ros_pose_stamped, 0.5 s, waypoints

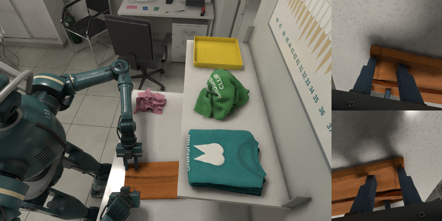R 413 -116 929, -4 49 -87, -100 -8 0, 34. L 402 -3 929, 4 -49 -87, 100 7 1, 33. Base. Camera 583 -357 1813, -4 62 -78, 100 6 0
right_pose: {position: {x: 0.4127, y: -0.1159, z: 0.9294}, orientation: {x: -0.712, y: 0.654, z: 0.189, w: 0.172}}
right_gripper: {position: 0.0339}
left_pose: {position: {x: 0.4023, y: -0.0032, z: 0.9293}, orientation: {x: 0.658, y: 0.708, z: -0.172, w: 0.189}}
left_gripper: {position: 0.0332}
base: {forward: 0.0000, left: 0.0000, turn_left: 0.000}

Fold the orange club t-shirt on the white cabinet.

right_pose: {position: {x: 0.4128, y: -0.1159, z: 0.9263}, orientation: {x: -0.712, y: 0.654, z: 0.189, w: 0.173}}
right_gripper: {position: 0.0307}
left_pose: {position: {x: 0.4024, y: -0.0032, z: 0.9253}, orientation: {x: 0.659, y: 0.708, z: -0.170, w: 0.187}}
left_gripper: {position: 0.0307}
